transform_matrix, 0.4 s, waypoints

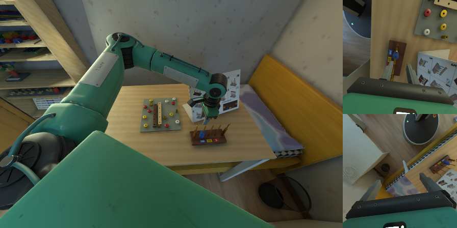R 375 -420 462, 0 0 -100, 0 100 0, 110. L 507 41 186, 1 1 -100, 85 53 1, 37. Base. Head 27 51. Camera 122 31 657, 56 29 -78, 45 -89 0
right matrix: -1.000 -0.001 -0.002 0.375 -0.001 1.000 0.003 -0.420 0.002 0.003 -1.000 0.462; gripper: 0.110
left matrix: -0.531 0.847 0.006 0.507 0.847 0.531 0.006 0.041 0.002 0.008 -1.000 0.186; gripper: 0.037
base: 0.000 0.000 0.000
head: 0.470 0.889

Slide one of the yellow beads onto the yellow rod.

right matrix: -1.000 -0.001 -0.001 0.375 -0.001 1.000 0.001 -0.418 0.001 0.001 -1.000 0.463
left matrix: -0.555 0.832 -0.004 0.535 0.832 0.555 0.005 0.130 0.006 -0.001 -1.000 0.175
head: 0.467 0.888
